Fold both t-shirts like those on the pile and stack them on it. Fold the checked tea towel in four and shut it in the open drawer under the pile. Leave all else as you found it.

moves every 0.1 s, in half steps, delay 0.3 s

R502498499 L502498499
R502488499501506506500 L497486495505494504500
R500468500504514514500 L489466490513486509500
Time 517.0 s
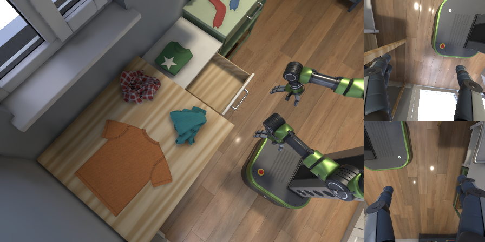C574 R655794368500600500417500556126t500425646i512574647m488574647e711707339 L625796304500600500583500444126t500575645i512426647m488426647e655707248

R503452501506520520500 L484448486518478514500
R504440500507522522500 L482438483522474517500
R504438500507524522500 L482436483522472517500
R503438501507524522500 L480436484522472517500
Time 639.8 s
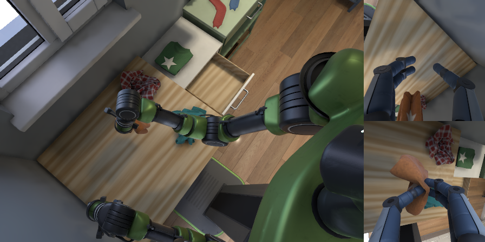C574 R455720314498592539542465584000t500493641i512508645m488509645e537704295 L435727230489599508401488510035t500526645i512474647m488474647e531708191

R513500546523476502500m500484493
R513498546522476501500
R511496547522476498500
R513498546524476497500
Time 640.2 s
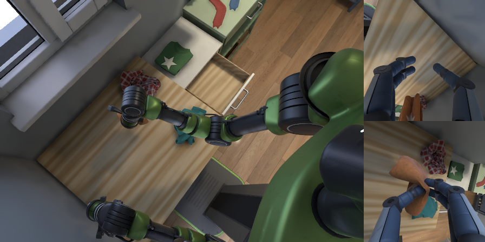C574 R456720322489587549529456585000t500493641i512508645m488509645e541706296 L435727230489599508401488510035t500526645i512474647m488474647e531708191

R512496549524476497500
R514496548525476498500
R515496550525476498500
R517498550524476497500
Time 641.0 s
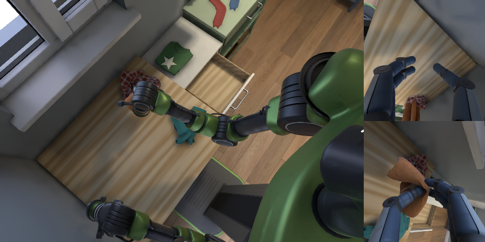C574 R459720339475572565505434575000t500493641i512508645m488509645e548708296 L435727230489599508401488510035t500526645i512474647m488474647e531708191

R521500553515470493500
R524500553513470494500
R525498555513468494500
R525498555510468494500
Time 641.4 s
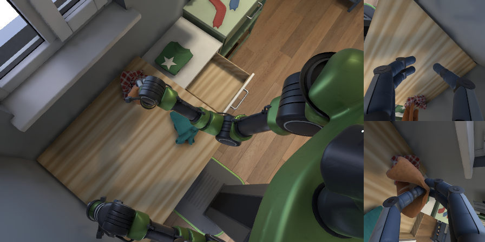C574 R463719349464564568489425565000t500493641i512508645m488509645e553709297 L435727230489599508401488510035t500526645i512474647m488474647e531708191

R525500555509468492500
R525500555506468491500
R527498554507468493500
R528498556508468495500
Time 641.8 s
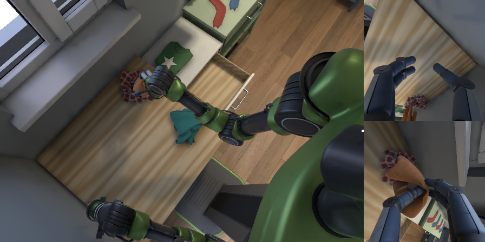C574 R466719359454561564474421556000t500493641i512508645m488509645e556710298 L435727230489599508401488510035t500526645i512474647m488474647e531708191

R528498556510468496500
R530498555510468496500
R528498553508466495500
R526500550507468493500
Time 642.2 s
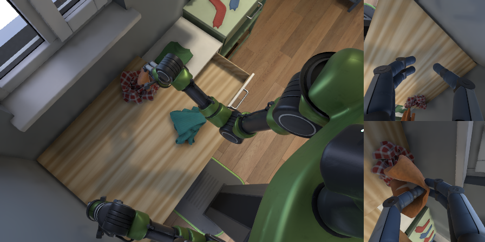C574 R471719369444560557461420546000t500493641i512508645m488509645e558710301 L435727230489599508401488510035t500526645i512474647m488474647e531708191

R518500533506478494500
hold
R504498502
hold
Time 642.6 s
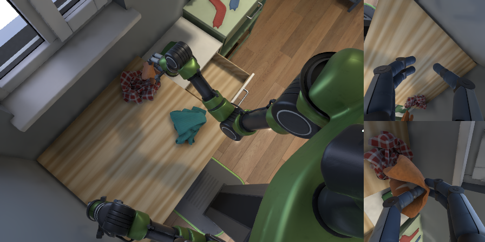C574 R475720378436560548450420534000t500493641i512508645m488509645e559710304 L435727230489599508401488510035t500526645i512474647m488474647e531708191

hold
hold
hold
R501498497
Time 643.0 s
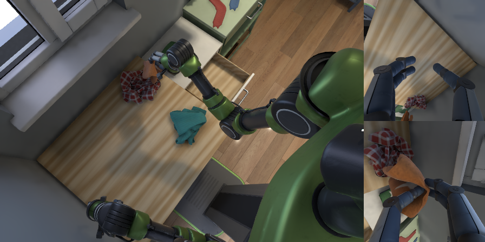C574 R476720379435560547449420532000t500493641i512508645m488509645e559710305 L435727230489599508401488510035t500526645i512474647m488474647e531708191

hold
hold
R501498497
hold
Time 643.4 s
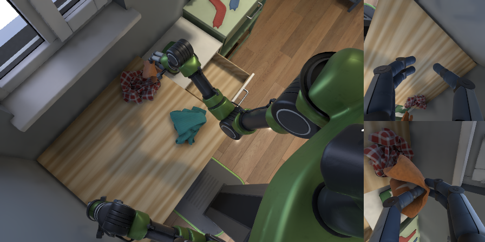C574 R475720379435560547449420532000t500493641i512508645m488509645e559710305 L435727230489599508401488510035t500526645i512474647m488474647e531708191

hold
hold
R511500517502488496500
R520500535504478491500
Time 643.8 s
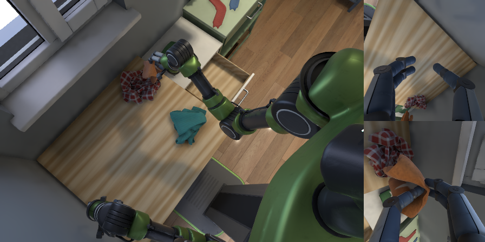C574 R475719379435560547449420532000t500493641i512508645m488509645e559710305 L435727230489599508401488510035t500526645i512474647m488474647e531708191

R527500547506470487500
R529500550508468486500
R529500550509468485500
R527498551511468484500
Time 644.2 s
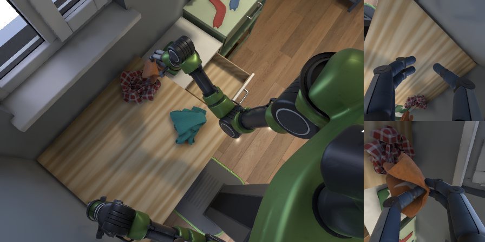C574 R477720382434562542444422527000t500493641i512508645m488509645e558709306 L435727230489599508401488510035t500526645i512474647m488474647e531708191

R528500549510470482500
R525500548510470482500
R525500548507470481500
R525500548506470480500
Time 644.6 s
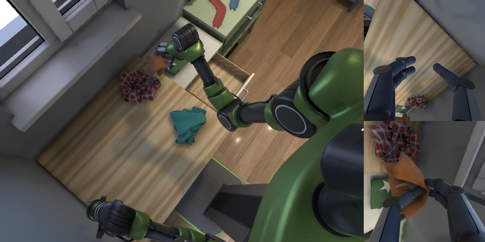C574 R482720391432566532433426510000t500493641i512508645m488509645e556707312 L435727230489599508401488510035t500526645i512474647m488474647e531708191

R526498550504472476500
R526498550503472475500
R525498548505474473500
R524498546505476471500
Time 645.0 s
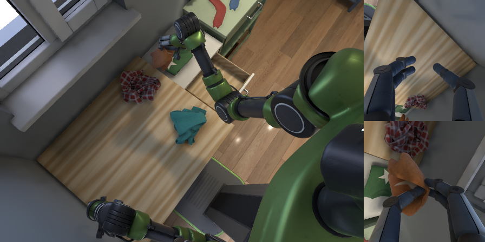C574 R486721399435573523425434494000t500493641i512508645m488509645e554705320 L435727230489599508401488510035t500526645i512474647m488474647e531708191

R524500546504478469500
R521498546504478469500
R521498546504478469500
R521498546505476471500
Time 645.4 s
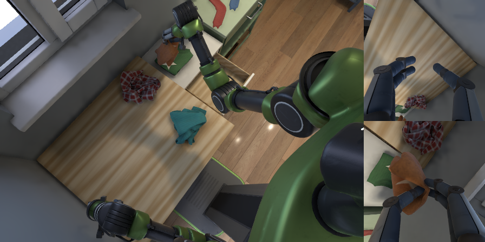C574 R491721408445582515417448480000t500493641i512508645m488509645e550700328 L435727230489599508401488510035t500526645i512474647m488474647e531708191

R521498546504476472500
R521500546504476472500
R521500546502476473500
R520500544502476473500
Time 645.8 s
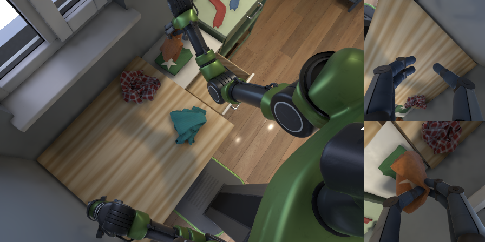C574 R495722417459591509413464467000t500493641i512507645m488509645e546695336 L435727230489599508401488510035t500526645i512474647m488474647e531708191

R520498544502476473500
R522498543501476476500
R522498543501478476500
R522498543501478476500
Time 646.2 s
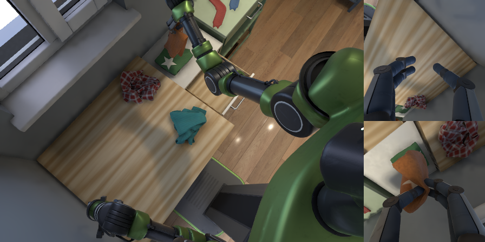C574 R499722425474596505414479454000t500493641i512507645m488509645e542689342 L435727230489599508401488510035t500526645i512474647m488474647e531708191

R519496542502478477500
R518496540504478481500
R518496540505480482500
R518498540505482482500
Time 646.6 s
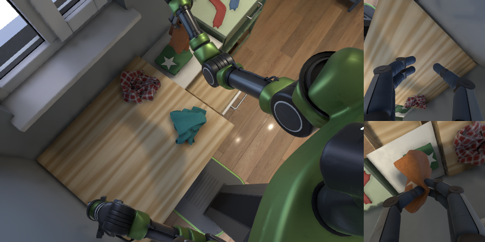C574 R503722433488599502419491442000t500493641i512507645m488509645e539683348 L435727230488599508401488510035t500526645i512474647m488474647e532708191

R520498539505482482500
R519498538507480484500
R518498536508480486500
R518496536510482486500
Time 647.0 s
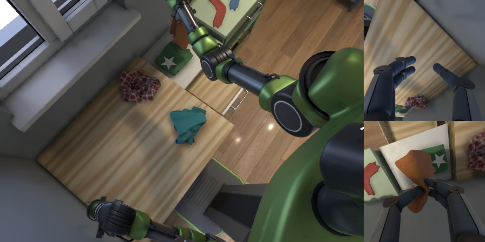C574 R506722440499600503426501433000t500493641i512507645m488509645e538678352 L435727230488599508401488510035t500526645i512474647m488474647e532708191

R518496536511482488500
R516498533512484490500
R511498521509488492500
R506498510505494497500
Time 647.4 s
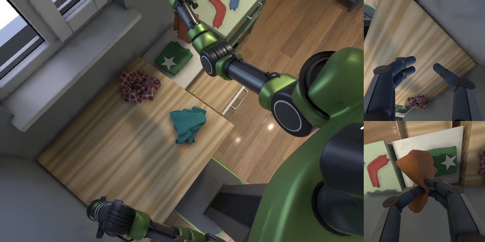C574 R510722447507599508435511425000t500493641i512507645m488509645e537675354 L435727230489599508401488510035t500526645i512474647m488474647e532708191

hold
hold
hold
hold
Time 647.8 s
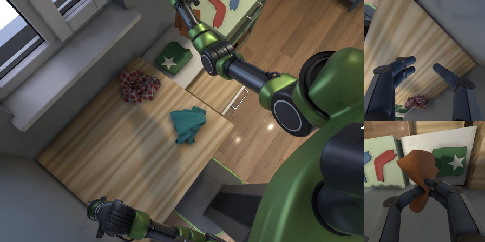C574 R511722452510599513440517422000t500493641i512507645m488509645e537675355 L435727230489599508401488510035t500526645i512474647m488474647e532708191

hold
hold
R501496494
hold
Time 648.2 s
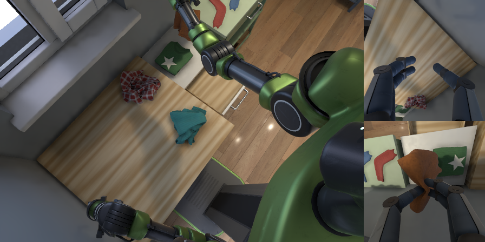C574 R512722452510599513440517422000t500493641i512507645m488509645e538675355 L435727230489599508401488510035t500526645i512474647m488474647e532708191

hold
hold
hold
hold
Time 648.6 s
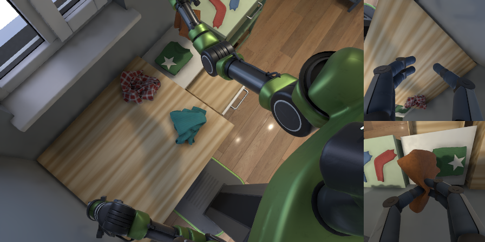C574 R512722451510599513440517422000t500493641i512507645m488509645e538675355 L435727230489599508401488510035t500526645i512474647m488474647e532708191

hold
hold
hold
hold
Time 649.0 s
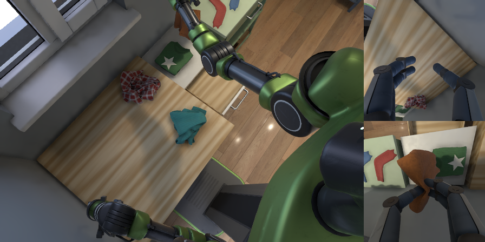C574 R512722451510599513440517422000t500493641i512507645m488509645e538675355 L435727230489599508401488510035t500526645i512474647m488474647e532708191

hold
hold
hold
hold
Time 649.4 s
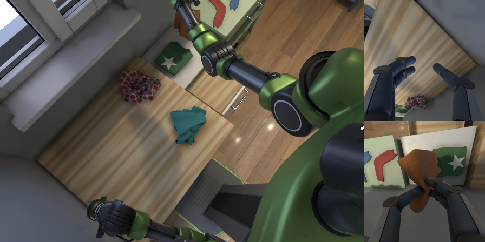C574 R512722451510599513440517422000t500493641i512507645m488509645e538675355 L435727230489599508401488510035t500526645i512474647m488474647e532708191

hold
hold
hold
hold
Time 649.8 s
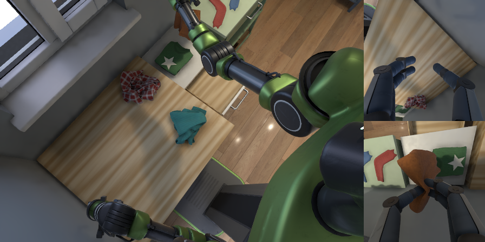C574 R512722451510599513440517422000t500493641i512507645m488509645e538675355 L435727230489599508401488510035t500526645i512474647m488474647e532708191

hold
hold
hold
hold
hold
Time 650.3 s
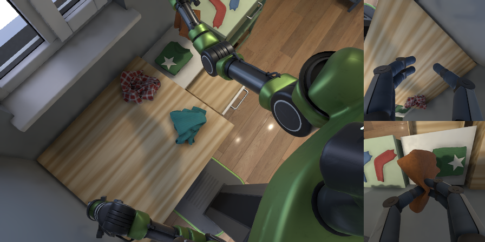C574 R512722451510599513440517422000t500493641i512507645m488509645e538675355 L435727230489599508401488510035t500526645i512474647m488474647e532708191

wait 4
R501502497 L501506497
R501516497e498516501 L501518497e498518501
R501534497e498534501 L502536496e498536501
R501550497e498548501 L502552496e498552501
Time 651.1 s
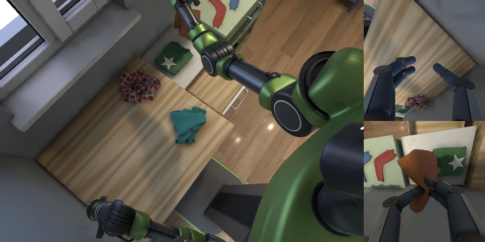C574 R512722451510599513440517422000t500493641i512507645m488509645e538675355 L435727230489599508401488510035t500526645i512474647m488474647e532708191

R501562497e498552501 L501564497e502554499
R501558497e498552501 L501560497e500552500
R501554497e498550501 L501556497e500552500
R501548497e498550501 L501552497e497552499
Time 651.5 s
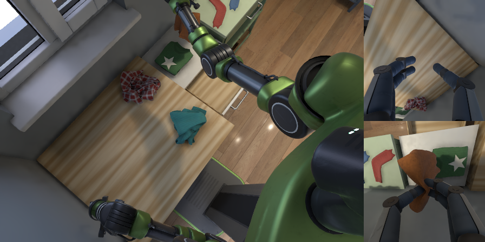C574 R512728451510599513440517422000t500493641i512507645m488509645e538680355 L435732230489599508401488510035t500526645i512474647m488474647e532713191

R501546497e498550501 L501550497e496552500
R501546497e498550501 L501550497e496552500
R501542497e498548501 L501546497e494554501
R501534497e498546501 L502536499e490552504
